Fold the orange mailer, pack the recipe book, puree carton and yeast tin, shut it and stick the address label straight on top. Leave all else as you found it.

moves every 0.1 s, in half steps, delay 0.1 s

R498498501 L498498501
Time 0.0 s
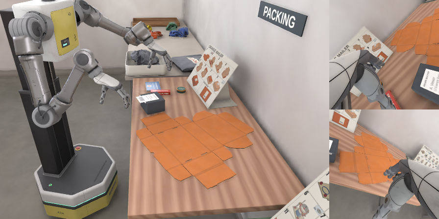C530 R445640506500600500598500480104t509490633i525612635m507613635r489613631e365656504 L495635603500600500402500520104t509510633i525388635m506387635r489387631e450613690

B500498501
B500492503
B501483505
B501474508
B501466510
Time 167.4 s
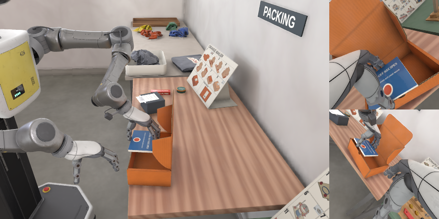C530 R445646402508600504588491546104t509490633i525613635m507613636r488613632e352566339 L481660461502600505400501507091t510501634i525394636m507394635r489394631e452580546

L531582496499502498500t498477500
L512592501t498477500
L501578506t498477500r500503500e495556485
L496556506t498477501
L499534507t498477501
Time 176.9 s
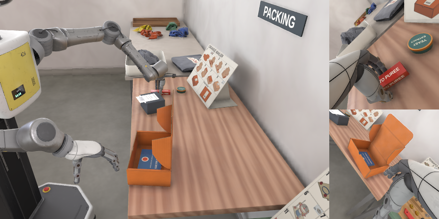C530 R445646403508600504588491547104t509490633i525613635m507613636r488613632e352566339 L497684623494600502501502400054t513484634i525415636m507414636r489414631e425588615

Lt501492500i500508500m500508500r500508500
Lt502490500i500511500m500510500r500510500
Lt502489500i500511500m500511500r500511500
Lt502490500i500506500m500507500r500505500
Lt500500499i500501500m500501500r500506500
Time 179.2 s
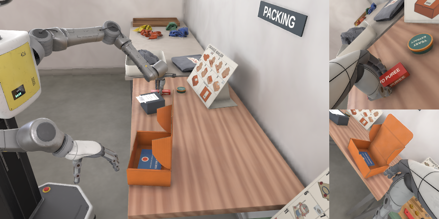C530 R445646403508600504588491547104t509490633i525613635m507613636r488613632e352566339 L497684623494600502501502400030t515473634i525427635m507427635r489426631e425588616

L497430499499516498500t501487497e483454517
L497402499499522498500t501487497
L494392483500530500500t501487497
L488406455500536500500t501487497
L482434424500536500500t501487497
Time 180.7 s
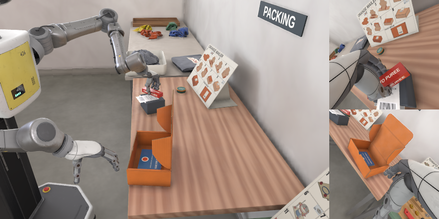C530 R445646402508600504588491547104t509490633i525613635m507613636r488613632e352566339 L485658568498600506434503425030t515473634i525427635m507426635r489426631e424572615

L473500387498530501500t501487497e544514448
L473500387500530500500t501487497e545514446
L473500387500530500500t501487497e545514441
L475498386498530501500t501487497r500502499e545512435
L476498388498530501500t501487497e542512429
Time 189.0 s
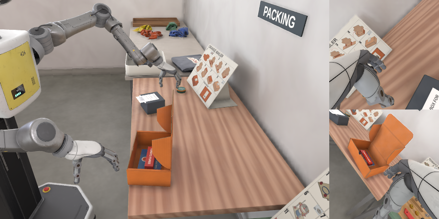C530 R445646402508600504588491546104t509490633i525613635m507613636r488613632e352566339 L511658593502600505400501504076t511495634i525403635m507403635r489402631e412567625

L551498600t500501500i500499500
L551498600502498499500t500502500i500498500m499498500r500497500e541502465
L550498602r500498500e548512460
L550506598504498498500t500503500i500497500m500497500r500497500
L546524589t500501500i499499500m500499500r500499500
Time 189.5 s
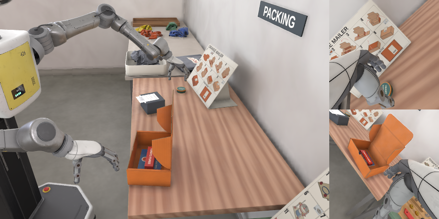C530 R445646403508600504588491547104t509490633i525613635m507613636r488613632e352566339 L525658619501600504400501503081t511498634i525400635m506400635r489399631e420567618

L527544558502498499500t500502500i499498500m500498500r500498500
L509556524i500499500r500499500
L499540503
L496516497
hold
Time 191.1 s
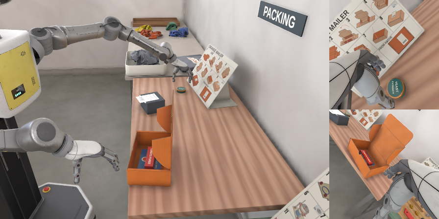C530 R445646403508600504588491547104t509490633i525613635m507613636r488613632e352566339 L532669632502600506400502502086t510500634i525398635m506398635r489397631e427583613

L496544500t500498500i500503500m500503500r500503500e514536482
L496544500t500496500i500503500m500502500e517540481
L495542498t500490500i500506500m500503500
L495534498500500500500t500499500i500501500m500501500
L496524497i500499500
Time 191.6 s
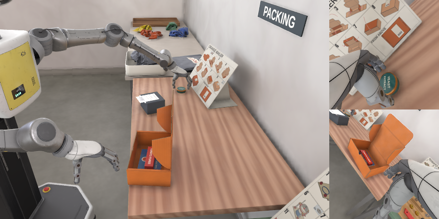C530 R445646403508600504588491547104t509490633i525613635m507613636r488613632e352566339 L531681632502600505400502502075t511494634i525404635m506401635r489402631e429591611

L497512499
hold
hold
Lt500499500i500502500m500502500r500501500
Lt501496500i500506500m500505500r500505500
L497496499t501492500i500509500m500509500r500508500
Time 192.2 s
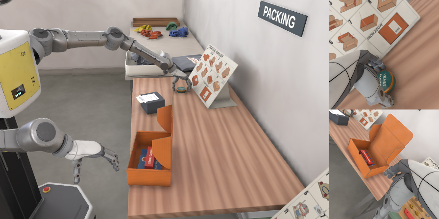C530 R445646403508600504588491547104t509490633i525613635m507613636r488613632e352566339 L531685631502600505400502502076t511495634i525403635m506402635r489402631e429595609

Lt502489500i500511500m500510500r500510500
Lt502489500i500511500m500511500r500511500
Lt502490500i500505500m500510500r500510500
Lt500501500i499500500m500499500r500505500
Lt500493500i499502500m500500499r500503500
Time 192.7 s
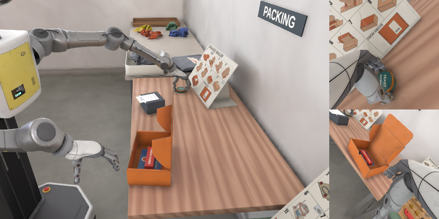C530 R445646403508600504588491547104t509490633i525613635m507613636r488613632e352566339 L531684632502600505400502502055t512487634i525416635m506414636r489416631e429595609

Lt501486498i499507499m500502499
Lt501482498i500509499m500505499
Lt501484498i500509499
Lt501483498i499512499m500508499r500503500
Lt501483497
Lt501482497
Lt501482497i499511498r500503499
L496494500t501481498
L497472499t501482498
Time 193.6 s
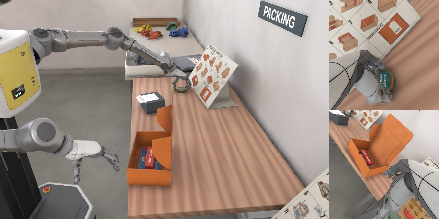C530 R445646403508600504588491547104t509490633i525613635m507613636r488613632e352566339 L531684631502600505400502502053t513485634i525417636m506414635r489421631e429595609

L496442497t501482498m500506499r500501500
L496408495t501481497
L493388490500502500500t501481497e484416518
L481394465t501481497
L466418437t501481498
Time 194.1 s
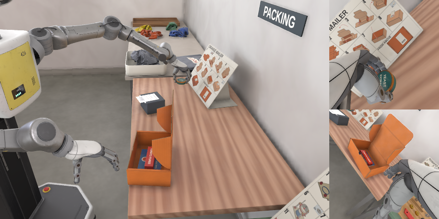C530 R445646403508600504588491547104t509490633i525613635m507613636r488613632e352566339 L531666631502600505400502502053t513485634i525417635m506415635r489421631e426581614

L450454413t501482498r500502500e463426524
L443482398t500482498e458466533
L440500391498502501500t501481498e461494534
L440502391t501481498e471506527
L443502392t500481497e479504516
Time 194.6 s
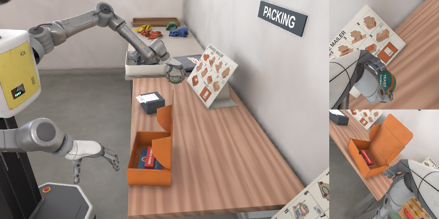C530 R445646403508600504588491547104t509490633i525613635m507613636r488613632e352566339 L518658607502600506400502503053t513485634i525417635m506415635r489421632e416565621

L442500390t500481497e489506510
L444498389t500481497e497506504
L443498392498502501500t500481498e505506497
L444500394t500481498e512506492
L444500394500502500500t500481498e518504487
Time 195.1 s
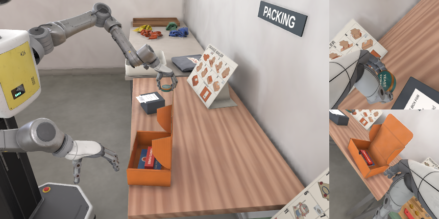C530 R445646402508600504588491547104t509490633i525613635m507613636r488613632e352566339 L502658577502600505400502504053t513485634i525417635m506415635r489421632e413567624

L444500394t500481497
L443498392498502501500t500481497
L444498394t500481497
L444498394t500481497e543510464
L444500396t500482497e548510457
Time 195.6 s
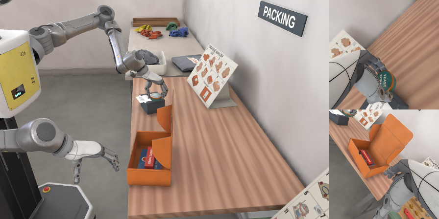C530 R445646402508600504588491547104t509490633i525613635m507613636r488613632e352566339 L490658553503600505400502504053t513485634i525417635m506415635r489421632e418569620

L444498394500502500500t500482497e553512449
L445500393t500481498e558514440
L447498392t500481498e561512432
L455500391501502502500t500481498
L462498387t500481497
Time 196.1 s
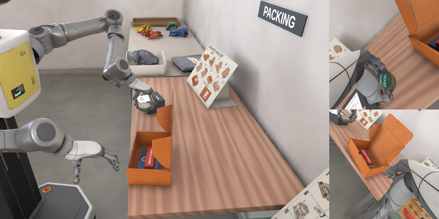C530 R445646402508600504588491546104t509490633i525613635m507613636r488613632e352566339 L476658525503600505400503505053t513485634i525417635m506415635r489421632e431572607

L472498385t500481497e561516399
L481498385498502501500t500481497e554510393
L486498385t500482498e547508388
L489496383t500482498
L489498383t500481497
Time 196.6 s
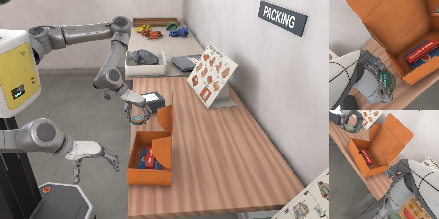C530 R445646402508600504588491547104t509490633i525613635m507613636r488613632e352566339 L470658492502600505400501506053t513486634i525417635m506415635r489421632e448576575

L492498384t500481497e524516382
L502498386499502498500t500481497e516512384
L518498392t499482498e509510392
L551502416t499482498e504510419
L582510444t499481497
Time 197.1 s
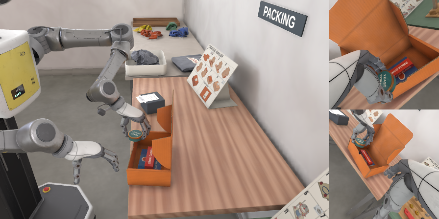C530 R445646402508600504588491547104t509490633i525613635m507613636r488613632e352566339 L472659466502600506400501507053t513486634i525417635m506415635r489421632e451578552

L579536472t499481497i499510499
L555564490t499481497
L528566498t499481497
L508556503t499481497e498542490
L501540506t499481497e498528492
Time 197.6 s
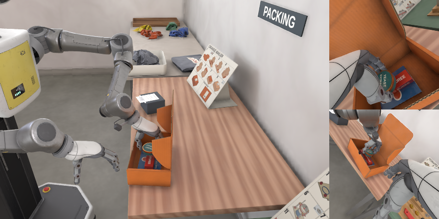C530 R445646402508600504588491547104t509490633i525613635m507613636r488613632e353565339 L486671459502600505400501507053t513485634i525417636m506414635r489421632e451587542

L498524505t499482497
L500510504t499482497
Lt499481497
Lt499481497
L497498504t499481497
Lt499486498i500508499m500505499
Lt500495500i500503500m500502500r500501500
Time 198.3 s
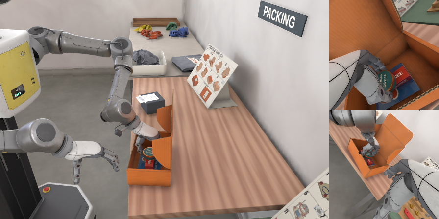C530 R445646402508600504588491547104t509490633i525613635m507613636r488613632e352566339 L486676459502600505400502507053t513485634i525417636m506414635r489421632e451591542

Lt500501500i500499500m500499500r500499500
L498498501
Li500499500m500499500r500498500
Lt500501500i500499500m500499500
Lt500502500i500497500m500497500r500497500
Lt499506500i500492500m500493500r500492500
Li500492500r500488500
Lt500503500m500496500r500489500
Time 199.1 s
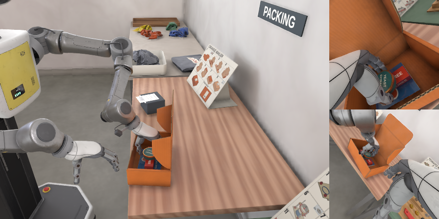C530 R445646402508600504588491547104t509490633i525613635m507613636r488613632e352566339 L486676459502600505400502507066t512491634i525410636m506408636r488414632e451591542

hold
Lt500499500
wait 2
L499494503t500501500i499499500m500499500
L499472503
L496448502t500502500i500498500m500498500r500498500
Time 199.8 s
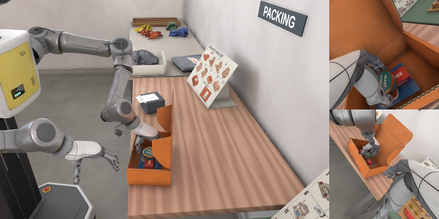C530 R445646402508600504588491547104t509490633i525613635m507613636r488613632e352566339 L486675459502600505400502507070t512492634i525406636m506406636r488405632e451591542

Re504504500 L487424506499506498500t500503500i500497500m500497500r500497500e504450518
L475418512496514497500m500498500e503440534
L456440519494524496500t500503500i500497500m500497500r500497499
R502494504 L440470524491532495500
R518482509502504495500 L436488528489536494500t500503500i500497500m500497500r500497500
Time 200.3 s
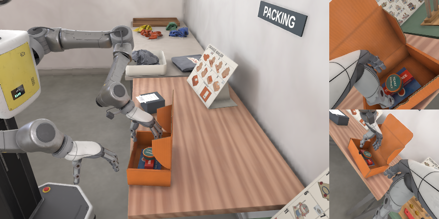C530 R445646402508600504588491547104t509490633i525613635m507613636r488613632e352566339 L480659461505600501402505519077t511496634i525402636m506402636r488402631e452580549

R537468518501510488500 L439494531489538494500
R557450526503514483500 L451498541489538494500t500503500i500497500m500497500r500497500
R572436530505518478500 L465500547489538494500e483508592
R580430533506520475500 L481502558489538494500t500503500i500498500m500497500r500497500
R581430535505520473500 L493502565489538494500i500498500
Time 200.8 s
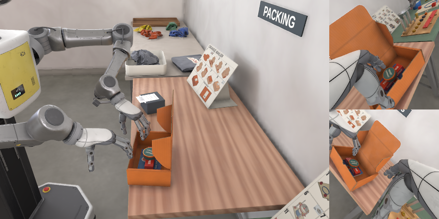C530 R459634407521598505591479536104t509490633i525613635m507613636r488613632e358569339 L468658470510599489414514549084t510499634i525399636m506399636r488398631e449582570

R581432535503520474500 L501506572489538494500t500503500i500497500m500497500r500498500
R581430535506520475500 L504506575489538494500r500498500
R582430534506520475500e573524523 L505506577489538494500t500502500i500498500m500497500r500497500
R581430535505520473500e579522531 L505504577488538493500t500502500i500498500
R581430537505522473500 L507506576488538493500t500502500m500498500r500498500
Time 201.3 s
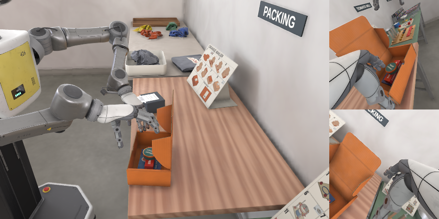C530 R481617415542591504589458519104t509490633i525613635m507613636r488613632e374575343 L469659487510597476436525573092t510503634i525395636m506395636r488394631e438585597

R581430535505522473500 L510506573489538494500t500502500i500498500m500498500r500498500
R581432535503520474500 L514510567489538494500t500502500i500498500m500498500r500498500
R582434534503520474500 L519510560490538494500t500502500m500498500r500498500
R582440543504518476500e587516563 L527512549490538494500t500502500i500498500m500497500r500497500
R582448552504516480500 L537514536489538494500t500502500
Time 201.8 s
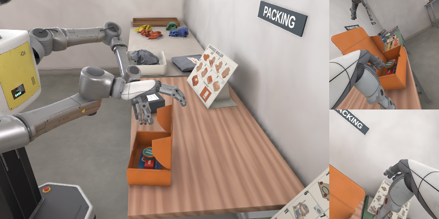C530 R506598425562578498578438499104t509490633i525613635m507613636r488613632e399581356 L474661504506593463469537588099t509507634i525391636m507391636r488391632e425590615

R576464568502510486500 L548518522489538494500t500502500i500498500m500497500r500497500
R572480583 L557522509488536493500t500502500
R567494590500502496500e580510591 L560526496490534494500t500502499i500498499m500498499r500498500
R561502588 L556528487490532494500
R542524566 L538524478496520495500m500499500
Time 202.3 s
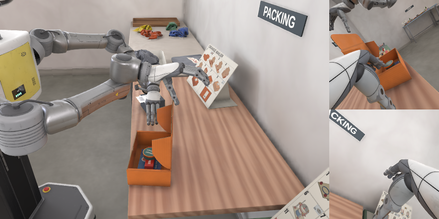C530 R523593443567574496574433494104t509490633i525613635m507613636r488613632e415583373 L486666506498589454497546589103t509509633i525391636m507388635r488387632e430598608

R521548541 L517520474499508498500t500501500
R503552516 L502508481
R495542504
R495522498
hold
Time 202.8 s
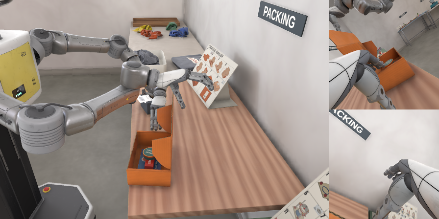C530 R528603451567574496574433495104t509490633i525613635m507613636r488613632e422591383 L490670502496588453503547588104t509510633i525392636m507387635r488387632e435603599

hold
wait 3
R496498497
Re500492500
Le501514493
R497496499
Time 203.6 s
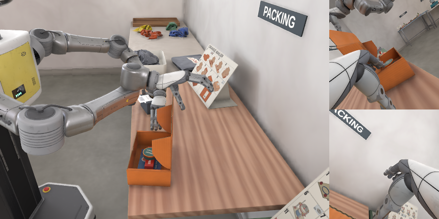C530 R528604451567574496574433495104t509490633i525613635m507613636r488613632e422590382 L490670502496588453503547588104t509510633i525392636m507387635r488387632e435603599

hold
Le507488492
Le516468486
Le520456482
Le522446476
